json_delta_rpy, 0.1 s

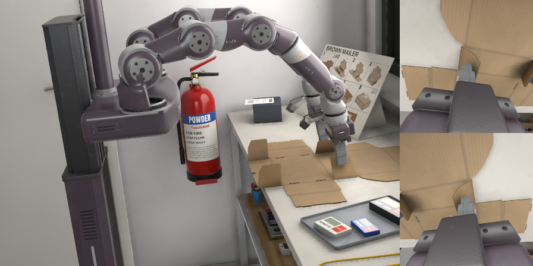R 602 -97 53, 12 7 -99, 0 -100 -7, 0. L 600 95 54, 13 -7 -99, 0 -100 7, 0. Base. Camera 160 -1659 676, 2 95 -30, 99 -6 -10

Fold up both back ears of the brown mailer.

{"right": {"position": {"x": 0.1, "y": 3.2, "z": -9.0}, "rotation": {"roll": 1.1, "pitch": -0.1, "yaw": 0.0}}, "left": {"position": {"x": 0.5, "y": -3.5, "z": -9.1}, "rotation": {"roll": -1.0, "pitch": 0.0, "yaw": 0.0}}}
